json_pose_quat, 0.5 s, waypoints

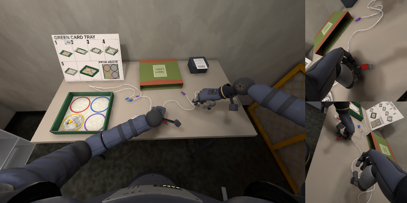R 491 -259 897, 0 0 -100, 40 92 0, 6, tips 17 32 106, 18 62 108, 6 44 75, -10 40 66, -21 39 59. L 468 -47 798, 0 1 -100, -96 27 0, 0, tips 18 -38 106, 19 -53 107, 7 -45 64, -10 -41 58, -22 -41 52. Base. Head 0 54. Camera 123 -1 1461, 58 0 -81, 0 -100 0
{"right": {"position": [0.491, -0.259, 0.897], "rotation": [0.001, -0.204, -0.979, -0.002], "gripper": 0.006, "thumb": [0.017, 0.032, 0.106], "index": [0.018, 0.062, 0.108], "middle": [0.006, 0.044, 0.075], "ring": [-0.010, 0.040, 0.066], "little": [-0.021, 0.039, 0.059]}, "left": {"position": [0.468, -0.047, 0.798], "rotation": [0.001, -0.604, 0.797, 0.003], "gripper": 0.000, "thumb": [0.018, -0.038, 0.106], "index": [0.019, -0.053, 0.107], "middle": [0.007, -0.045, 0.064], "ring": [-0.010, -0.041, 0.058], "little": [-0.022, -0.041, 0.052]}, "base": [0.000, 0.000, 0.000], "head": [0.000, 0.948]}

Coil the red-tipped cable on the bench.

{"right": {"thumb": [0.018, 0.032, 0.106], "middle": [0.006, 0.044, 0.074]}, "left": {"position": [0.427, -0.022, 0.808], "rotation": [0.001, -0.210, 0.978, -0.002], "thumb": [0.018, -0.041, 0.104], "index": [0.019, -0.050, 0.106], "ring": [-0.010, -0.042, 0.057], "little": [-0.021, -0.041, 0.053]}}
